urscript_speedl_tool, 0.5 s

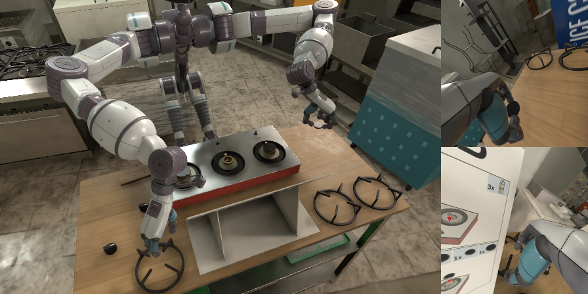R -183 732 352, 0 100 0, -43 0 -90, 36, tips 21 19 153, 22 97 155, 8 54 93. L 400 715 843, 1 100 -1, -93 1 36, 20, tips 24 -31 133, 25 -85 135, 8 -56 78. Base. Camera 817, -2 70 71, 100 2 0

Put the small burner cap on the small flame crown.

speedl(in_tool([0.000, 0.000, 0.000, 0.00, 0.00, 0.00]), a=5) # right
rq_move(177) # right
set_thumb([0.000, 0.000, 0.000]) # right
set_index([0.000, 0.000, 0.000]) # right
set_middle([0.000, 0.000, 0.000]) # right
speedl(in_tool([0.162, 0.158, -0.071, 0.00, 0.00, 0.00]), a=5) # left
rq_move(245) # left
set_thumb([0.000, 0.000, 0.000]) # left
set_index([0.000, 0.000, 0.000]) # left
set_middle([0.000, 0.000, 0.000]) # left
set_base([0.000, 0.000, 0.000])
